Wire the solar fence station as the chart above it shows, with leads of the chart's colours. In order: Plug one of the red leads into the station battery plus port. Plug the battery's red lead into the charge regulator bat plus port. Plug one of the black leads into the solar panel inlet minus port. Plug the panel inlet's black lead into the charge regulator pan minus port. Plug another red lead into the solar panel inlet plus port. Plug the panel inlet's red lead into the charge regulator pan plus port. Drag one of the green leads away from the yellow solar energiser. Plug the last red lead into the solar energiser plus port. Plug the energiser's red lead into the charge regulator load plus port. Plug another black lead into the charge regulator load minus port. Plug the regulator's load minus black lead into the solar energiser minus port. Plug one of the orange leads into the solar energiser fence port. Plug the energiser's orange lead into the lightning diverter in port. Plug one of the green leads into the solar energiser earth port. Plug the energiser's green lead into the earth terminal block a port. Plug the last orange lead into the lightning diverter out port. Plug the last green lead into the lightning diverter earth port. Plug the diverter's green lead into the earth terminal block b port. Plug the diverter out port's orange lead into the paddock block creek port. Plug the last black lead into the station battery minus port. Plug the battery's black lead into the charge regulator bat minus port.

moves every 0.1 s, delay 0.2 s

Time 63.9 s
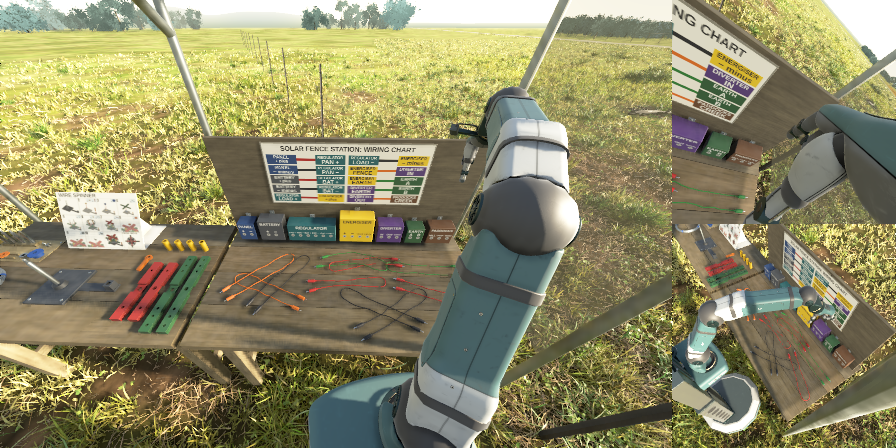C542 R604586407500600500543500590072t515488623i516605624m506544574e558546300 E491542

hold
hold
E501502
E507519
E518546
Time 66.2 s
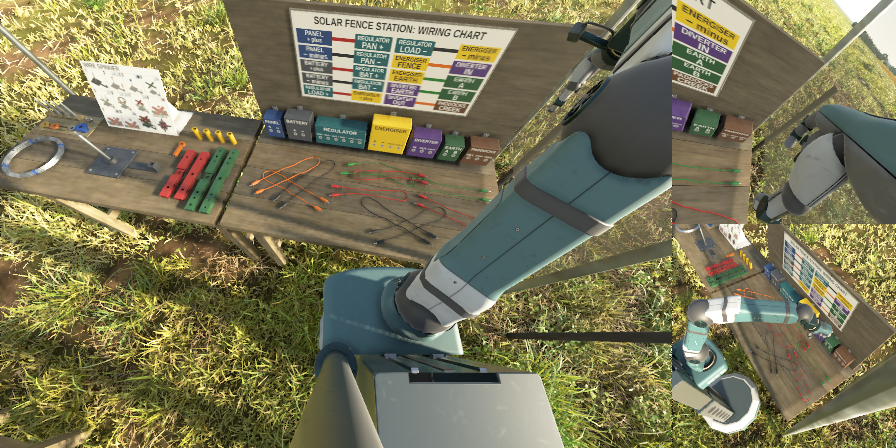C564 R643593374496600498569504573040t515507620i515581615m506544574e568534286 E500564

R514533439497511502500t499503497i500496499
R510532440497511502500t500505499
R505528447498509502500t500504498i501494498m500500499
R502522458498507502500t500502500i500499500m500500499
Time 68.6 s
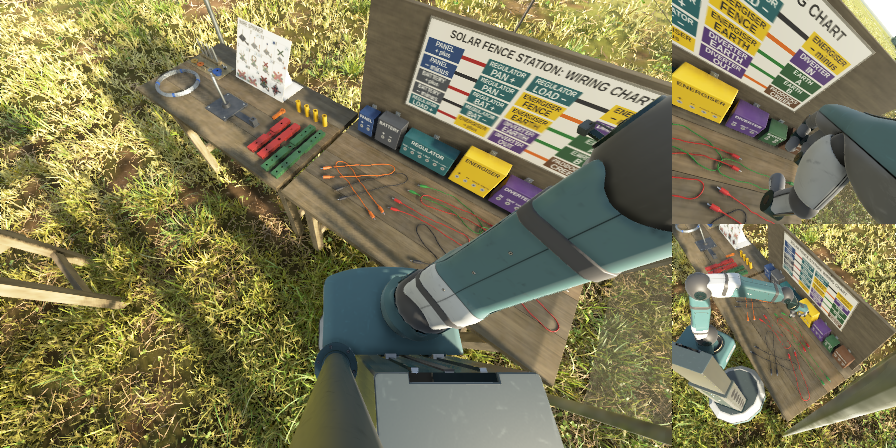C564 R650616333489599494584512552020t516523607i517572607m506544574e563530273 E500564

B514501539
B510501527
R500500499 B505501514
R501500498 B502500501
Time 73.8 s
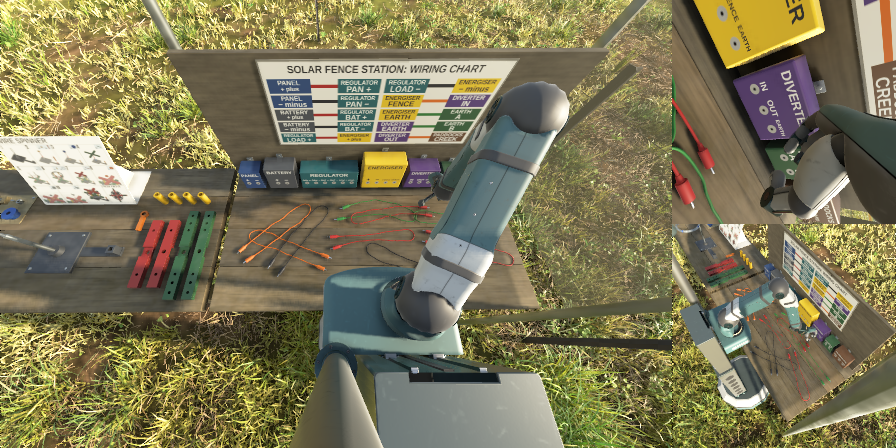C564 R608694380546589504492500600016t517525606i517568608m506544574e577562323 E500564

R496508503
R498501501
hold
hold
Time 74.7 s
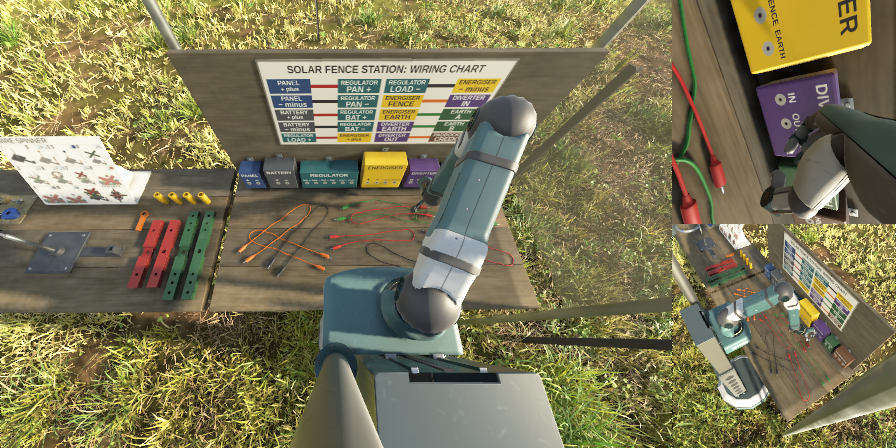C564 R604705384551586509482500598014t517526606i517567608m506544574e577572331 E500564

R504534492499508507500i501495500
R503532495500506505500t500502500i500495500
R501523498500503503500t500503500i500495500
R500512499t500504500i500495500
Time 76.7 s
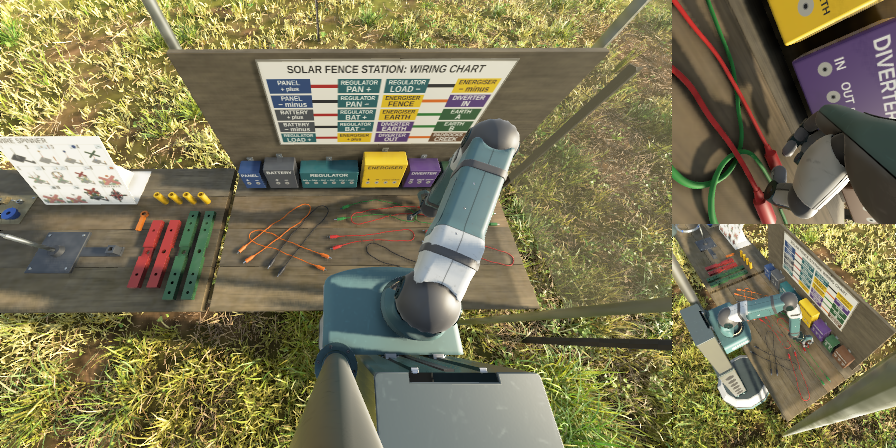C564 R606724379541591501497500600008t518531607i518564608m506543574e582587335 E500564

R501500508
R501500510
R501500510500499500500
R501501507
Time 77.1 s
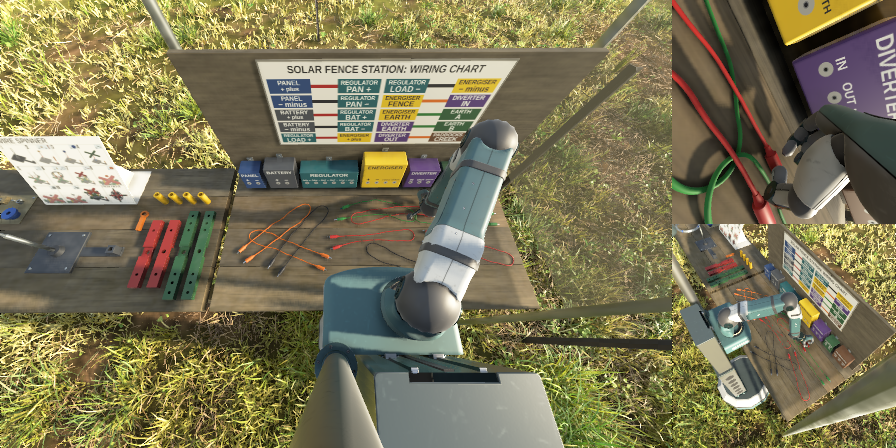C564 R606724380540591501497500600008t517531606i518564608m506543574e582588336 E500564

R500504503
R500506500
R500506500
R500504500
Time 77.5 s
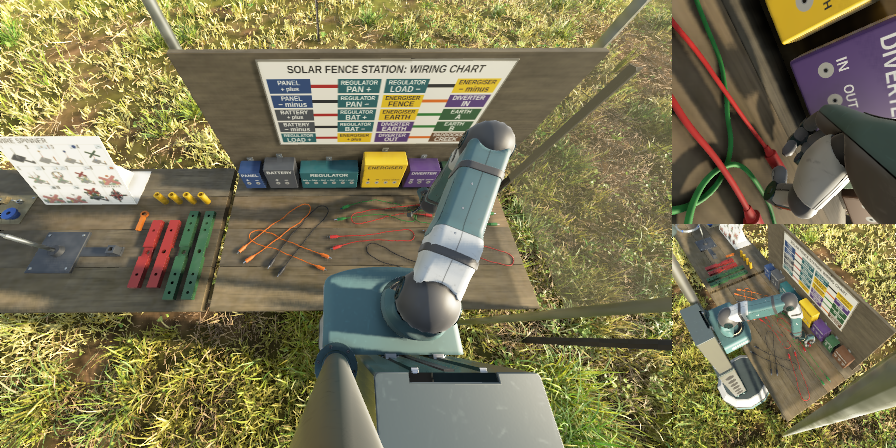C564 R607725383541591502496500600008t517531606i518564608m506543574e582589336 E500564

hold
hold
Rt500505500i500496500
hold
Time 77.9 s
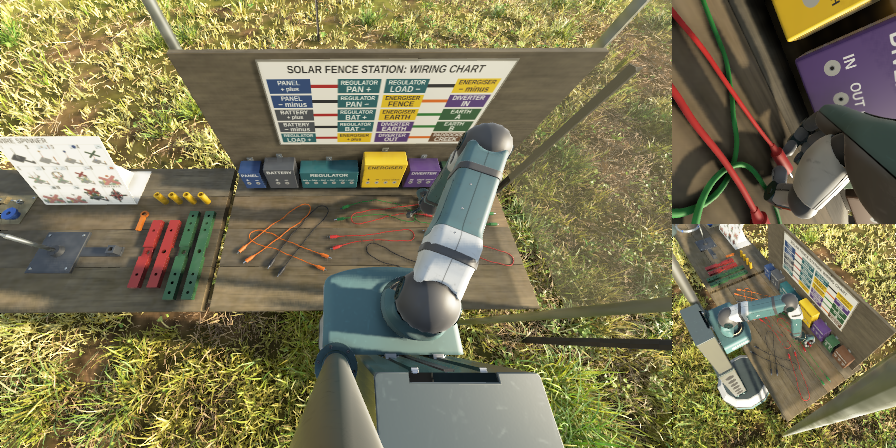C564 R607726383540591502496500600008t517531606i518563607m506543574e582591337 E500564

Ri500496501
Rt500498500i500500501
Rt501506496i501493496m500500499
Rt502515491i503485491m500500497
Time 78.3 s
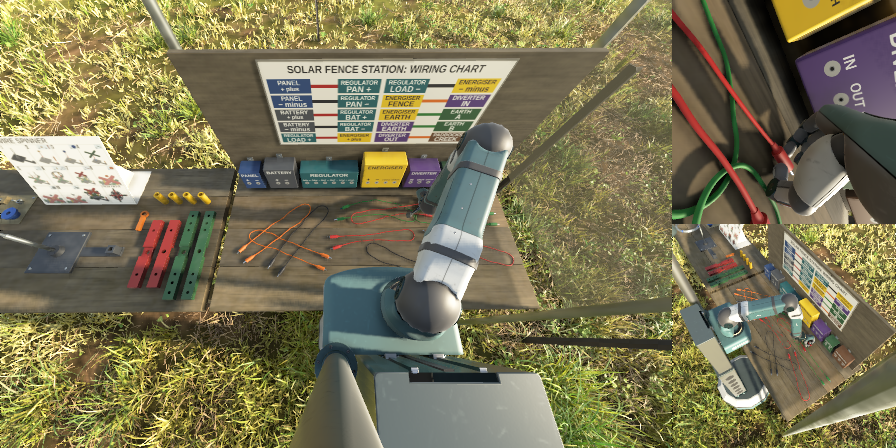C564 R607726383540591502496500600003t517534606i518561607m506543574e582591337 E500564

Rt503522486i504480486
Rt503519489i504481488m500500497
Rt503520488i503480487m500500497
Rm500500497
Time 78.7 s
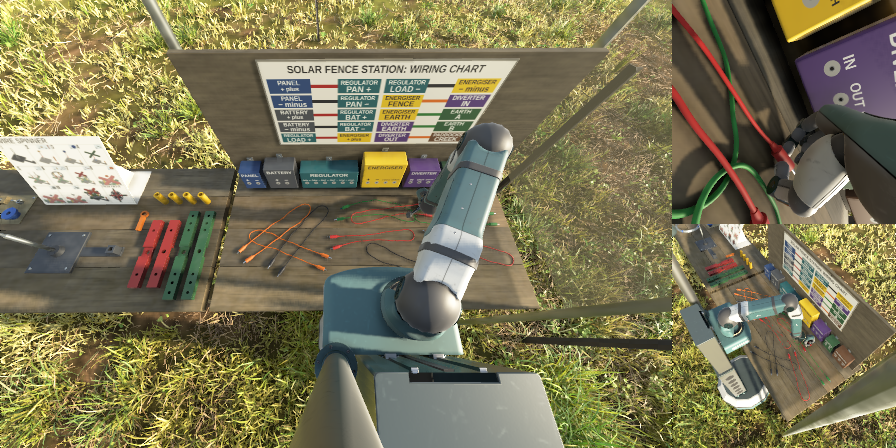C564 R607726383540591502496500600000t518536604i520559607m506544572e582591337 E500564

Rt503518489i504481488m500500497
Rm500500497
Rt503519488i504480486m500500497
R501498500i504480486m500500497
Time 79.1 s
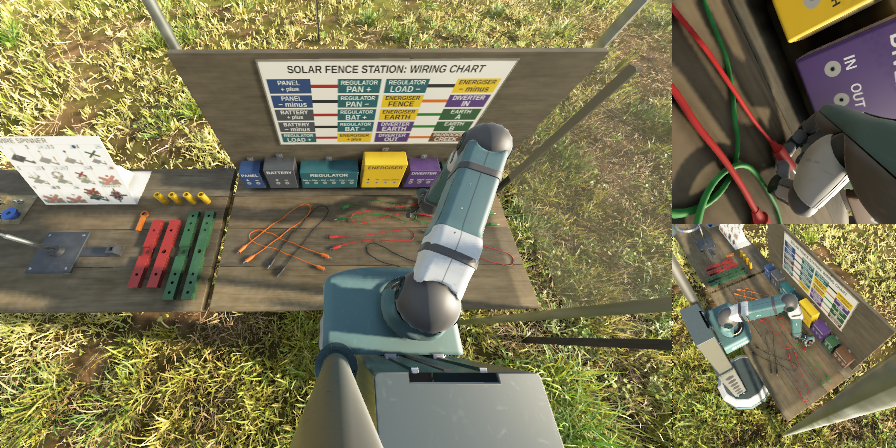C564 R607726383540591502496500600000t517537604i518559607m506544568e582591337 E500564

R500492500m500500497
R500476501t503517489i504481487m500501498
R498455503499498499500t502514492i503484490m500501498
R491441504498495498500t501510495i502488493m500501498
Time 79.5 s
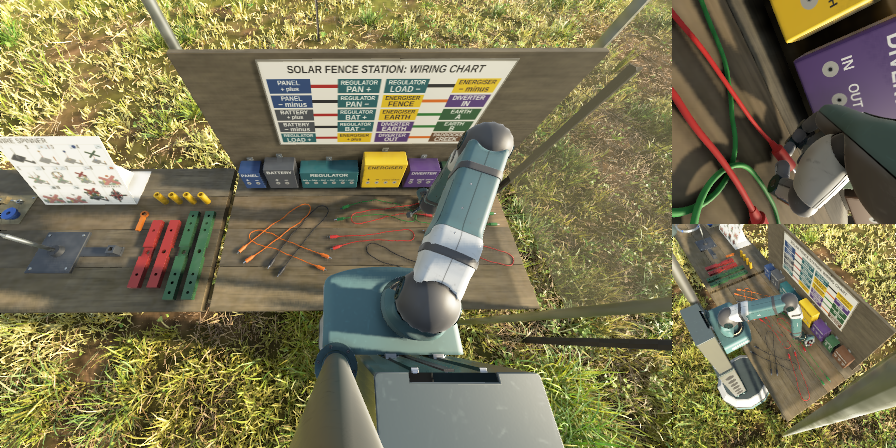C564 R607725383540591502496500600000t518537604i519559607m506544564e582589336 E500564

R479438504497491497500t501508496i502490495m500501498
R465443503496486496500t501511494i502487493m500501499
R454450502495482494500t502514492i503485491m500500501
R445458500494478493500t502516491i504483490
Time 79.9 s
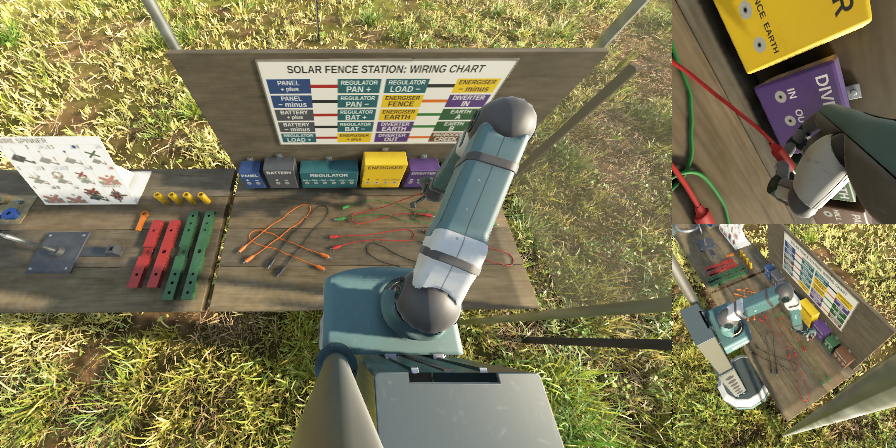C564 R603704385543590503489502599001t518536605i518559607m506545562e576570330 E500564

R439466498494475492500t502518489i504482488
R435472496494474491500t503520488i505480486
R433477494494472491500
R431481491495470490500
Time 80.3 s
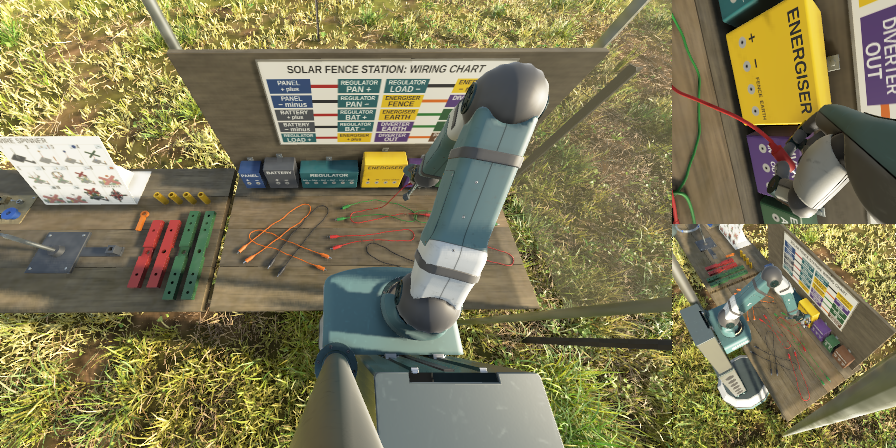C564 R582685385550586510461512591000t517536605i518559607m506545562e561553322 E500564

R430485488496469490500
R429487485497468489500
R429488483498467489500
R430489480499467489500
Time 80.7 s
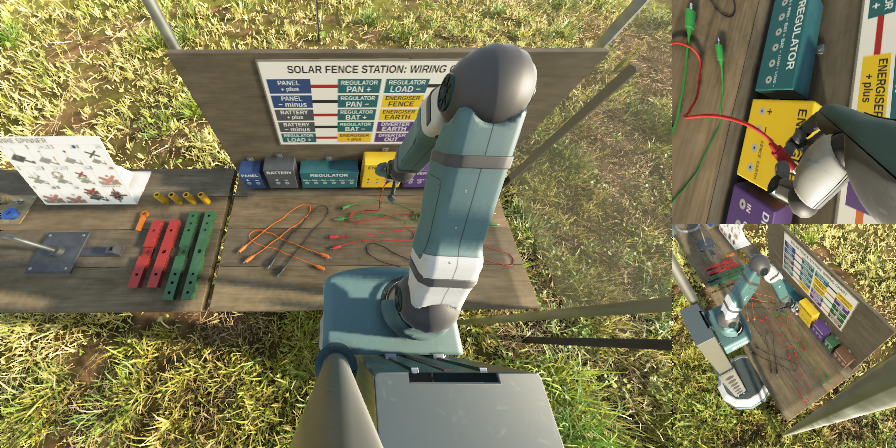C564 R555676382555580526430526567000t517537604i518559607m506545562e548545314 E500564

R431490476500466489500
R432489473502465489500
R433487471505464489500
R434485470507464490500
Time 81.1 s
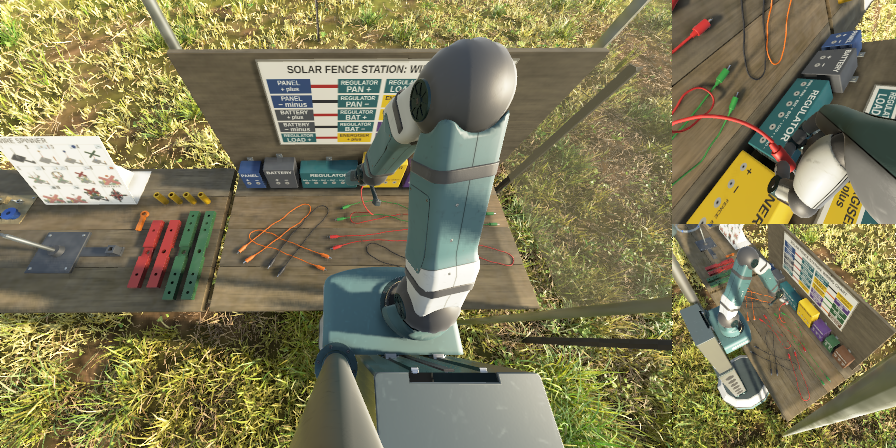C564 R527671376549571550413540528000t517537604i518559607m506545562e536541306 E500564

R434482471510464491500
R434481472514464492500
R433482474516464494500
R433482474518466495500
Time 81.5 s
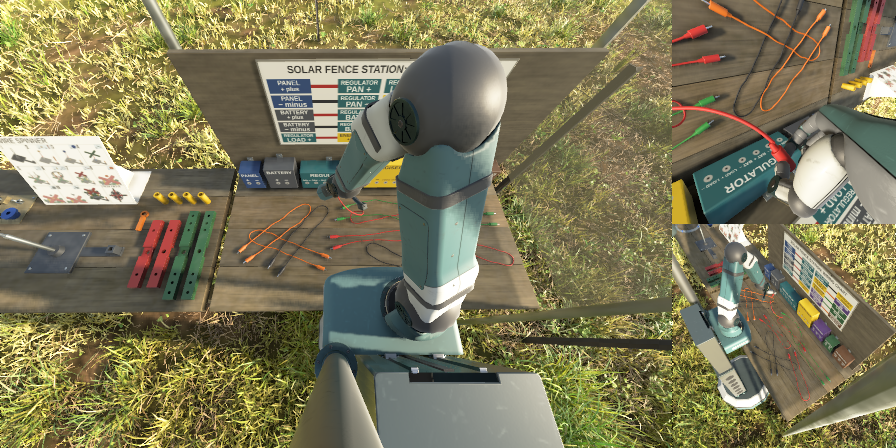C564 R504665367530561573415552493000t517537604i518559607m506545562e528537296 E500564

R434482472519467496500
R436481469521469498500
R438481467521470499500
R441481463522472500500
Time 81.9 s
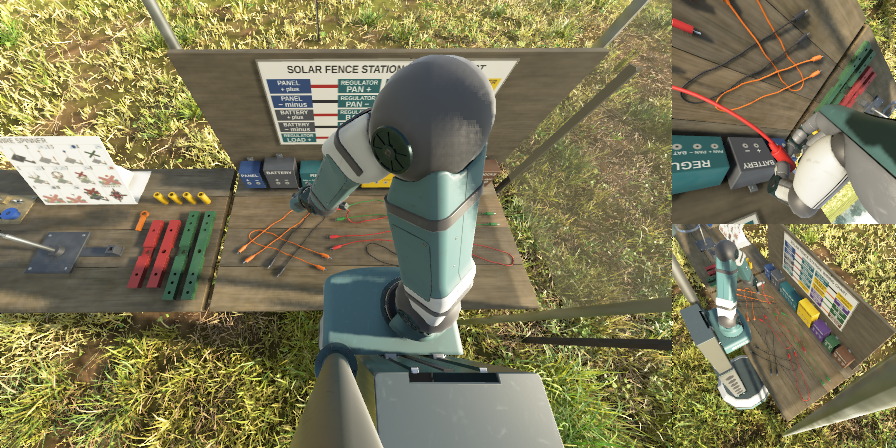C564 R473655356489537592433566466000t517537604i518559607m506545562e522536289 E500564

R443480460522473501500
R446479456523474502500
R448479453523475504500
R455481454521478504500
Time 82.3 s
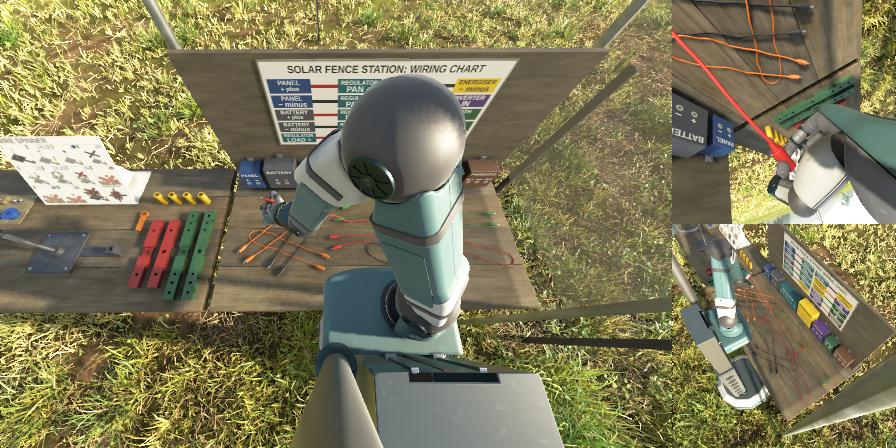C564 R448646342453509588448578464000t517537604i518559607m506545562e516537284 E500564

R465484459518482504500
R477488471512488503500
R489494485506494502500
Rt502518489i504481487
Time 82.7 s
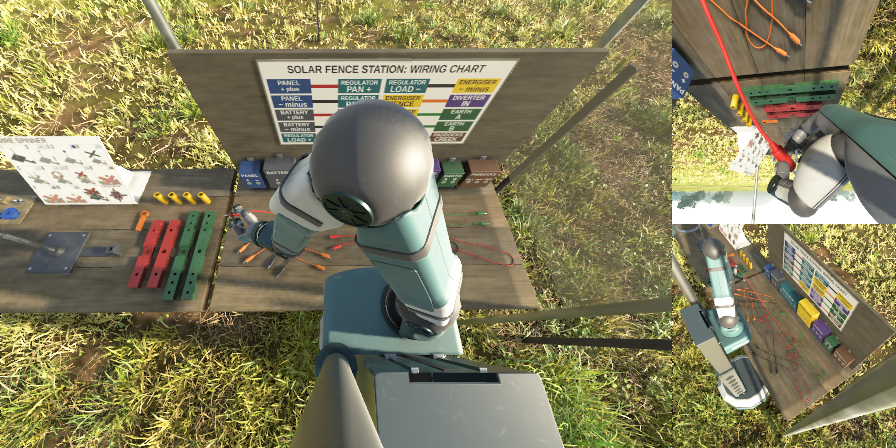C564 R429637325429483568454585473000t518537604i518559607m506545562e510538280 E500564

Rt502514492i504484490m500500499
Rt501510495i503488493m500501498
Rt501507497i502491495m500501499
hold
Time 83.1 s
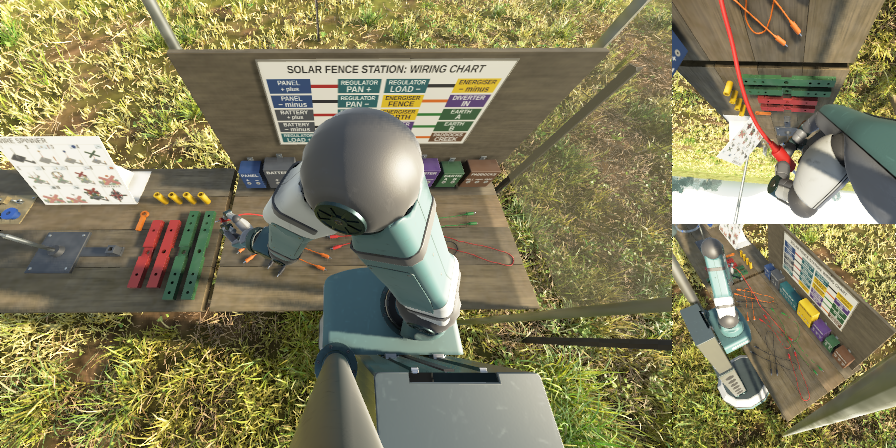C564 R426635321426478563454586476000t517537605i518559607m506545562e508539278 E500564

Rm500499501
hold
hold
hold
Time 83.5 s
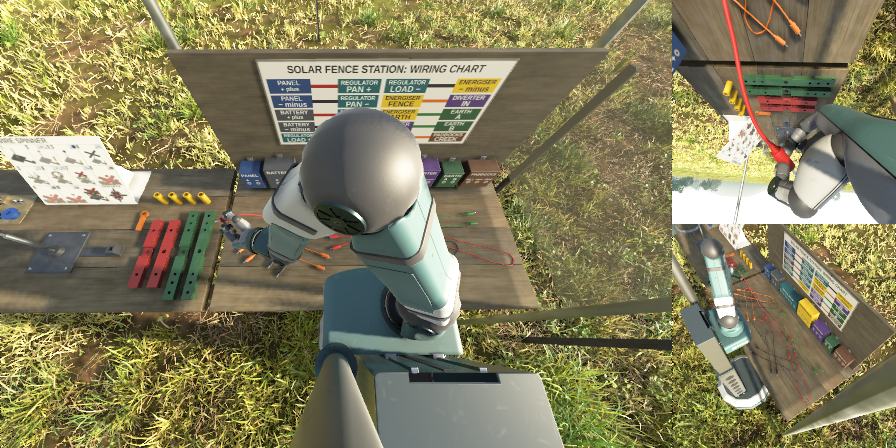C564 R426635321426478563454586476002t517536605i519559607m506546561e508539279 E500564

hold
hold
hold
hold
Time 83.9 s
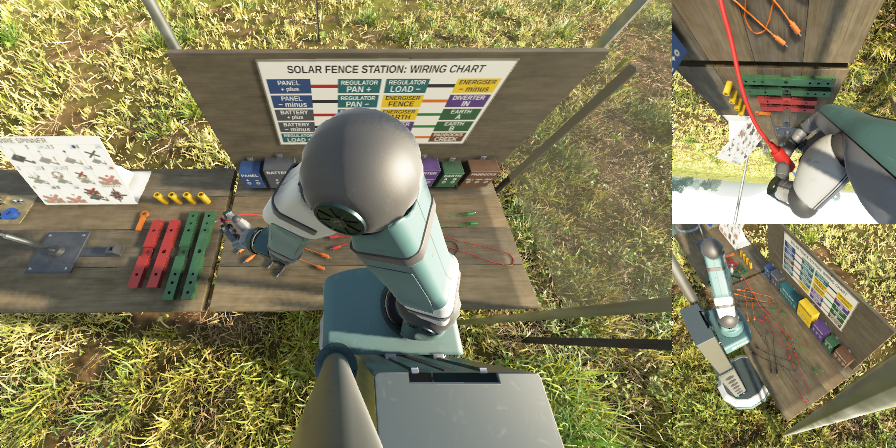C564 R426635321426478563454586476001t517535605i519558607m506545562e508539279 E500564

hold
hold
hold
hold
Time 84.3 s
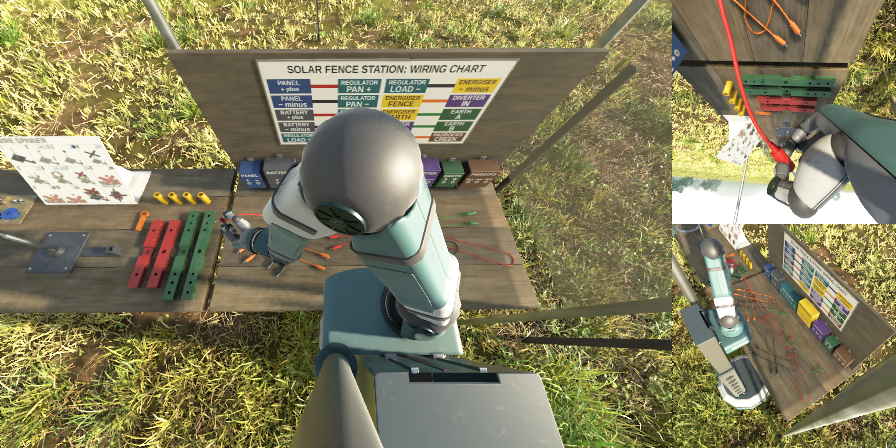C564 R426635321426478563454586476001t517535605i519558607m506545562e508539279 E500564

R500513509493504500500
R500527521485509500500
R502538534476516500500
R505542544470522501500t502511494i502489493m500500501
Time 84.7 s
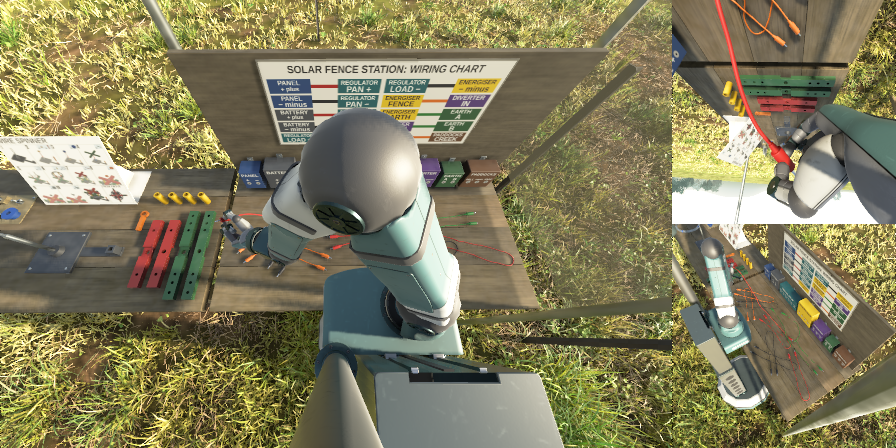C564 R426636321426479564454585475001t517535605i519558607m506545562e507539279 E500564

R509543549467526502500t502513493i502487492
R510543550467528502500t502516491i502485490
R510543551468529503500t503517491i502483489
R510543552469530504500t503519489i501481487
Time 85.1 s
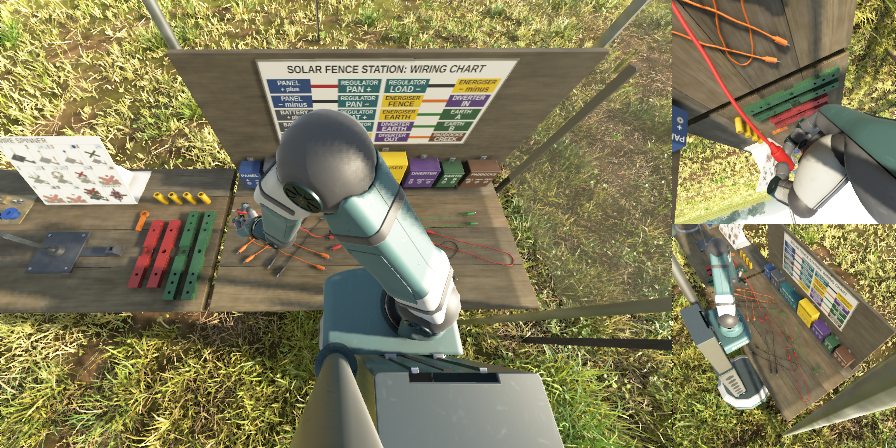C564 R428655339449510585442569457001t517536605i521558607m506545563e500546289 E500564

R510543552471531504500t504520488i503480486
R510543551473531504500
R509544549476529504500
R508546548479528504500
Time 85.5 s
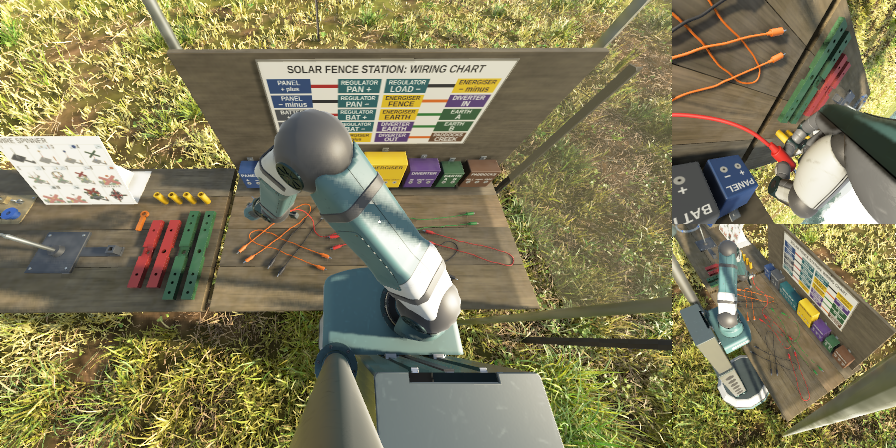C564 R434675361485547587420546461000t517536604i519558607m506545563e496557302 E500564

R507548547482526504500
R505548544485524504500
R503543536489518503500
R501534526493512502500
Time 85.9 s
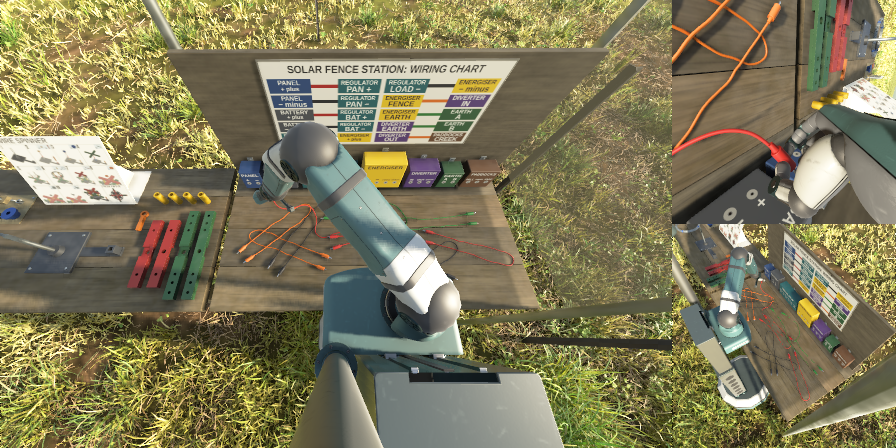C564 R438693378512570570408534482000t517537604i519558607m506545563e493574316 E500564

R500519514497506501500
R500506504499502501500
Rt504518490i504482487
Rt503514493i503485490m500501499
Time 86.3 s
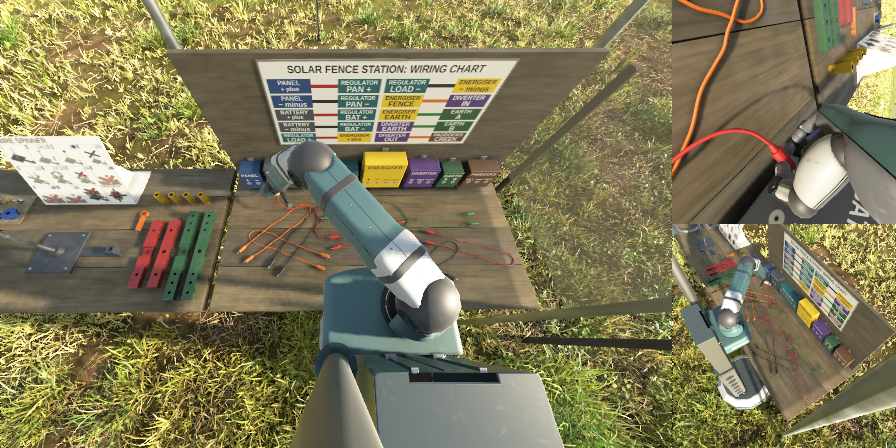C564 R440710392524580554404529500000t517537604i519558607m506545563e492590324 E500564

Rt502510495i502488493m500501498
Rt502507497i502491495
hold
Rm500499501
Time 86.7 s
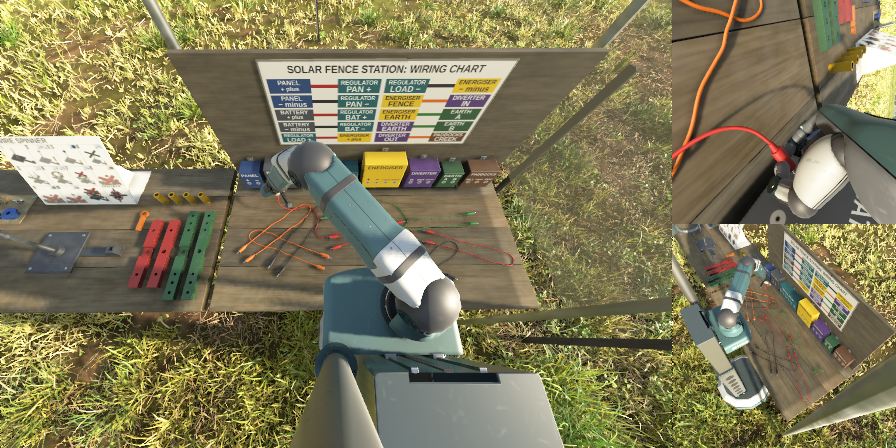C564 R440710392524580554404528500001t518536605i518558607m506546562e492590324 E500564

hold
R500500501498500499500
R500500504496501496500
R500499507493502494500
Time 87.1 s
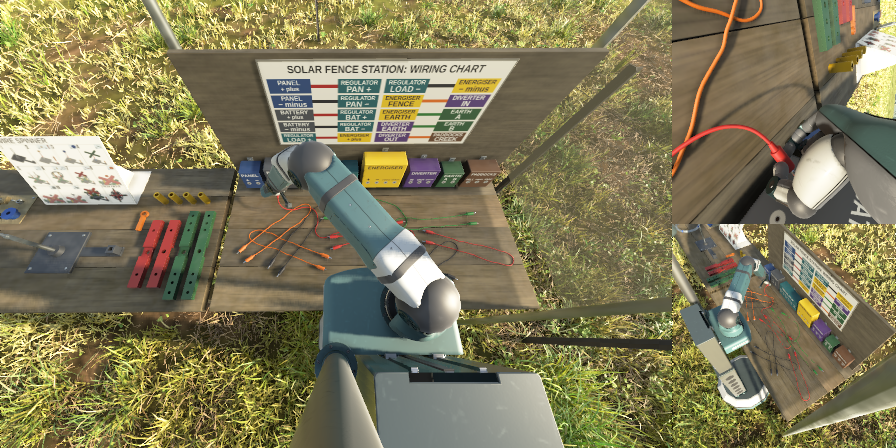C564 R440710392524580554404528500002t518535605i519558607m506545562e492590324 E500564

R501499508490502492500
R501499508490502492500
R501500506492502493500t501510495i502490494
R501500504495501496500t500509496i501491495
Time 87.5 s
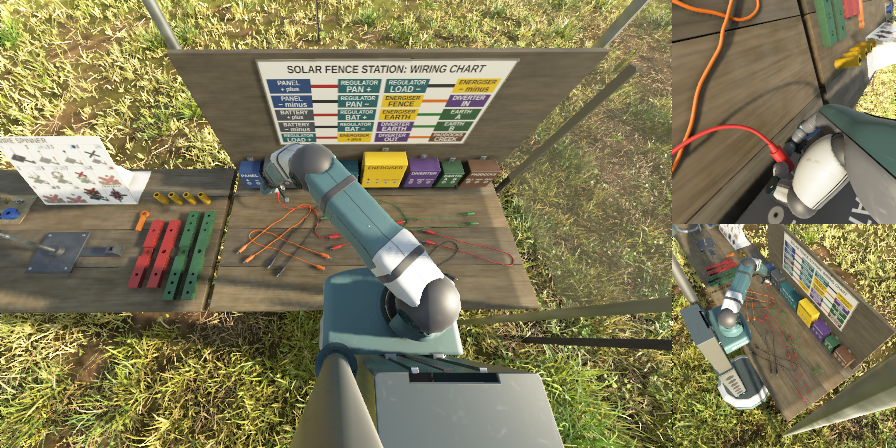C564 R441710394531583546407536499002t518535605i519558607m506545562e492593325 E500564

R500499502498501498500
Rt501509496
hold
R500500500500500500500
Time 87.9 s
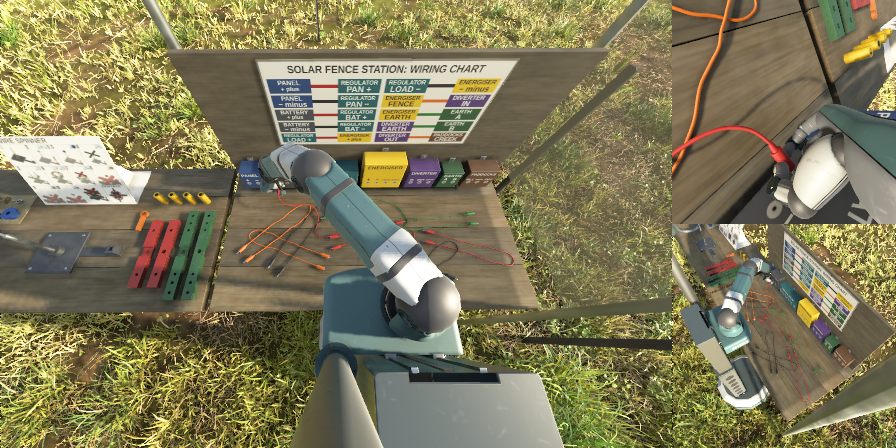C564 R441710395538584538409542498002t517535605i518558607m506545562e492598327 E500564

hold
R501501499501500501500
R501501501
R501500504500501500500
R500499507500501500500
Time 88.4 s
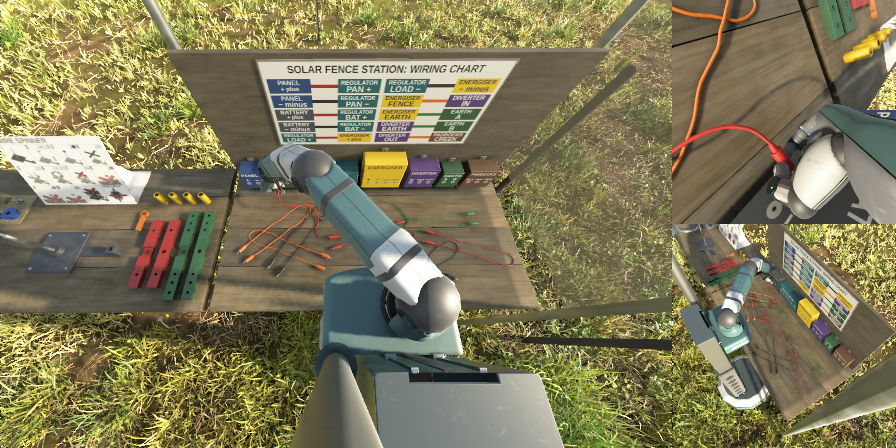C564 R441710395537584538409541498002t518535605i518558607m506545562e492598327 E500564

R499497507
R499497505
Rt501510495i502490494
Rt501512494i502488492
